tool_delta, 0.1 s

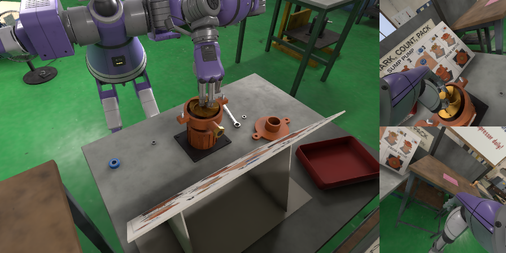R -568 333 357, 0 100 0, 36 0 -93, 96, tips 15 -12 123, 21 106 124, 4 106 125, -13 107 122. L 30 384 482, 0 100 0, -19 0 98, 16, tips 16 -33 123, 23 -61 125, 6 -65 125, -10 -42 56. Base. Camera 550, -1 71 70, 100 2 0

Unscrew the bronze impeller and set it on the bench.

R500500500 L501501477500500500485t502476490i498513496m499511495r499499499 B500500500
